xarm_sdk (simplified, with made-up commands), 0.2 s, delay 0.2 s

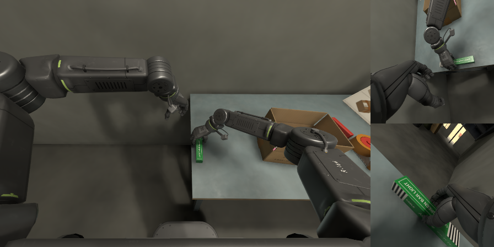R 514 -72 31, 0 0 -100, -10 100 0, 28, tips 14 18 104, 17 59 105, 3 58 105, -11 56 102, -23 73 92. L 490 39 266, 1 32 -95, -59 77 25, 56, tips 12 -5 105, 17 -73 106, 4 -74 105, -11 -74 102, -23 -75 91. Base. Head 0 50. Camera 132 0 645, 64 0 -77, 0 -100 0
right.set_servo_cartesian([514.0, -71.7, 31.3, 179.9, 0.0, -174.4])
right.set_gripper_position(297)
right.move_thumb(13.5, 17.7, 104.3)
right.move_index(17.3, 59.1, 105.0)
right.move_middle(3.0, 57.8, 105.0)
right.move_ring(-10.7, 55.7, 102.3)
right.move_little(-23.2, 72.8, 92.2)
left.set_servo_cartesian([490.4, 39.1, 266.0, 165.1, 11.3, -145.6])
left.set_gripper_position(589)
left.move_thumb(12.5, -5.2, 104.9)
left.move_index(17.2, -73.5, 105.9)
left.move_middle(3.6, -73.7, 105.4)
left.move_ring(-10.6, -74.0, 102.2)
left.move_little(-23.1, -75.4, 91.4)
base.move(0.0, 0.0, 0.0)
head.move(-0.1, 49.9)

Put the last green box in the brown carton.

right.set_servo_cartesian([514.1, -74.9, 65.4, 179.9, -0.1, -175.2])
right.set_gripper_position(144)
right.move_thumb(12.6, 30.7, 101.3)
right.move_index(16.9, 52.9, 104.2)
right.move_middle(3.2, 54.5, 104.1)
right.move_ring(-10.4, 53.5, 101.6)
right.move_little(-23.1, 73.4, 92.1)
left.set_servo_cartesian([490.3, 39.2, 266.1, 165.1, 11.3, -145.7])
left.move_thumb(12.5, -5.1, 104.9)
left.move_index(17.1, -73.7, 105.9)
left.move_middle(3.6, -74.1, 105.4)
left.move_ring(-10.6, -74.2, 102.2)
left.move_little(-23.0, -75.2, 91.0)
